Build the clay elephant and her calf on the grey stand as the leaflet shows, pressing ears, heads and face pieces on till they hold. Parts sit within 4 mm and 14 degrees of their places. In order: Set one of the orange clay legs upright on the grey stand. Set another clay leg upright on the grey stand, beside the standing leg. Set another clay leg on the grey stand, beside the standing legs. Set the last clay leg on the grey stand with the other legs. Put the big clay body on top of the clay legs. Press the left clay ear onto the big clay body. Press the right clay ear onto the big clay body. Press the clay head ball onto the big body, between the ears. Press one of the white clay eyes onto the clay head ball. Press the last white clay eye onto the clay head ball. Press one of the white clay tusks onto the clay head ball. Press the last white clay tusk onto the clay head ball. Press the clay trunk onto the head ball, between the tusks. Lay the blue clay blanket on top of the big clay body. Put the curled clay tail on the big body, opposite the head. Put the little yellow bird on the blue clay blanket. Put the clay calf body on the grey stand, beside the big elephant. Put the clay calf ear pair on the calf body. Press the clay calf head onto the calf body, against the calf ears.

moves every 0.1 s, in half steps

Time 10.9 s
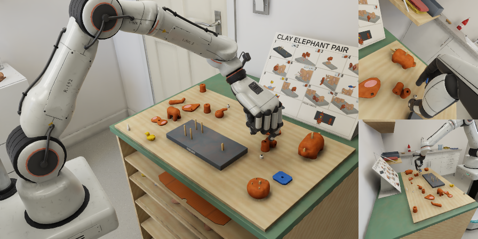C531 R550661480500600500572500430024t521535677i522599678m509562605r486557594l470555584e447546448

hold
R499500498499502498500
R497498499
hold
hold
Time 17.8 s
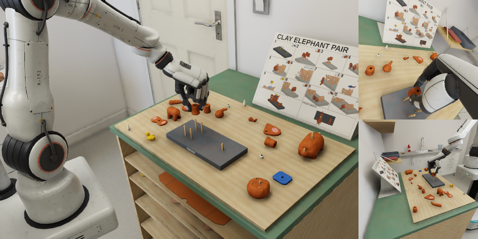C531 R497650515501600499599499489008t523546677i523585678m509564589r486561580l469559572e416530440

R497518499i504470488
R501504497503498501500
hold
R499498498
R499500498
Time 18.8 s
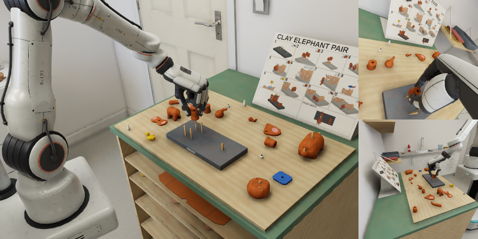C531 R497655514500600496600499491008t525546676i522585678m509564589r486561580l469559572e417531443

R501508497
R499508498
R499510498
R499510498
R500510496
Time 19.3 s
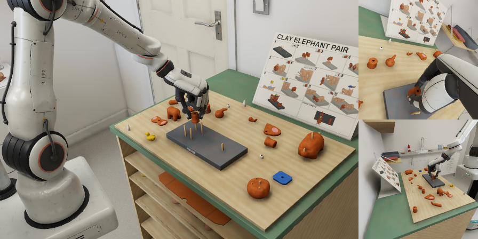C531 R497658514500600496600499491008t525546676i522585678m509564589r486561580l469559572e418532444

R498508496t501531489
R499508498
R499508498
R499510498
R499510498
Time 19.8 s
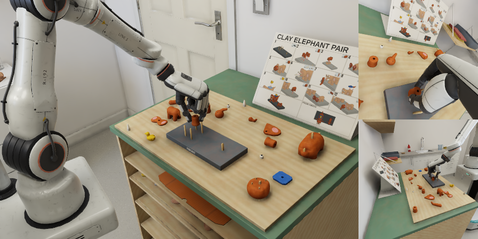C531 R497661514500600496600499491008t524546676i522585678m509564589r486561580l469559572e419533446

R499510498
R499508498t501531489
R499508498
R499508498
R499510498
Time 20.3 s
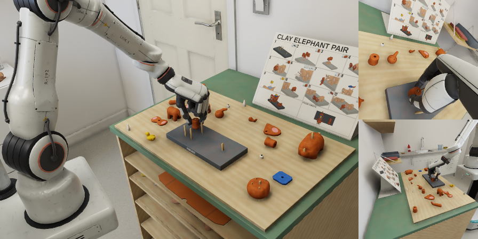C531 R497664514500600496600499491008t523546676i522585678m509564589r486561580l469559572e420534447

R500510496
R500510496
R499508498
R499508498
R499506498t501531489
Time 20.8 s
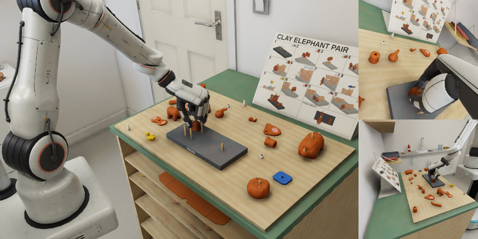C531 R497667514500600496600499491008t523546676i522585678m509564589r486561580l469559572e421534449

hold
hold
R499498498
hold
hold
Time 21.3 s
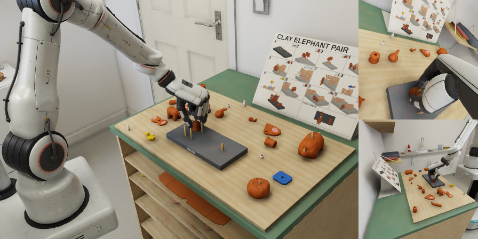C531 R497667514500600496600499491008t522546676i522585678m509564589r486561580l469559572e421534449

hold
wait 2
R500498496t501517495i503482494
R500494496t500502500i500498500
R498492496t500499500i500501500
R498488496t500499500i500502500
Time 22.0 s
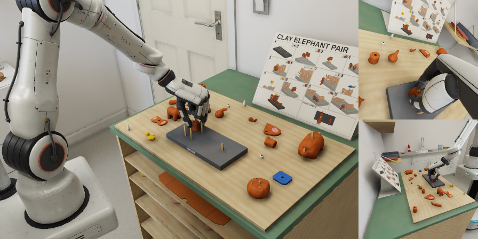C531 R497666514500600496600499491011t522544677i522587679m509564589r486561580l469559572e421534448

R499484498t500499499i500502499
R499480498t500498499i500502499
R499476498t500493499i499508499m500500503r500499502l500499502
R499472498t499490500i499511500m500498509r500499505l501497507
R499468498t499493500i499509500m500499506r500495507l500498505
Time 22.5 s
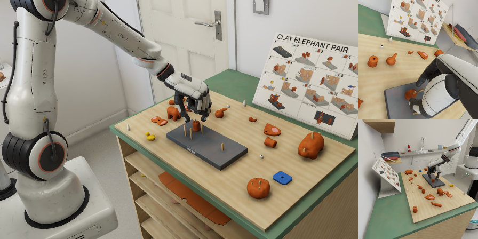C531 R497660514500600497600499491023t521535676i521597678m510563595r486560583l469557576e419533446

R503466497500498500500i500504500m499499509r500498509l502497505
R519462488505488502500m499501506r500500505l501498504
R540462475510476504500r500500506l501498504
R567470462513468506500m500500503r500500503
R583482454514466507500m500500503r500500503l501500502
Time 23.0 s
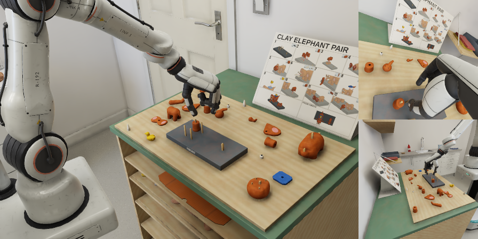C531 R507652509497600503599503510026t521534676i522600678m509563602r486557592l470554582e418530437

R576490458512472504500r500500502l501501502
R558492468511482500500m500500503
R547498472509486501500l500501502
R547500472507486501500
R548500474506486500500m500500501
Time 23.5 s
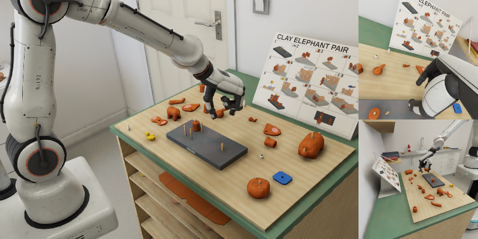C531 R522651502492599509596505528026t521534676i522600678m509562605r486557594l470556585e424530433

R546498475506486500500
R543502474507486501500
R543504474507488501500
R544504476507488501500
R542504476507486501500
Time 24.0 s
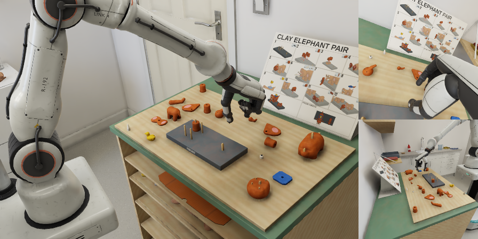C531 R534652496489598514591505540026t521534676i522600678m509562605r486557594l470556585e433533432

R546506475507484501500
R557510470509482501500
R567512464512478502500
R573516462512476502500
R575524461512472504500
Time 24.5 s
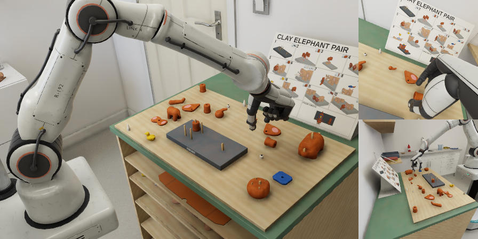C531 R551656488483597519581503558026t521534676i522600678m509562605r486557594l470556585e449542430

R571532463513470506500
R554536469512474504500
R531532481512480502500
R511520491507488501500
hold
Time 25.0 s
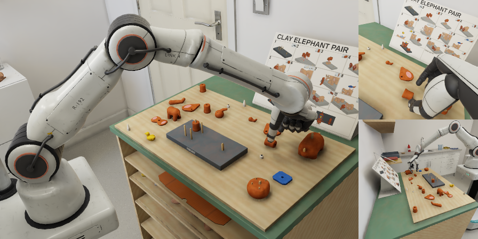C531 R562664483475594523568501573026t521534676i522600678m509562605r486557594l470556585e467557426

hold
hold
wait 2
R498498501
R499498503
hold
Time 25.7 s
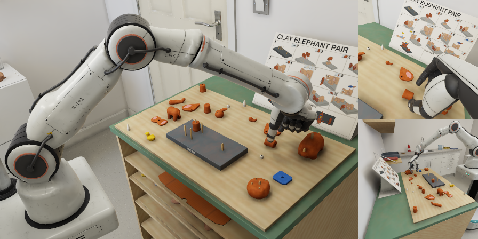C531 R562663483475594523568500573026t521534676i522600678m509562605r486557594l470556585e467557426

hold
R496502502
R488520507
R482538514
R483542511
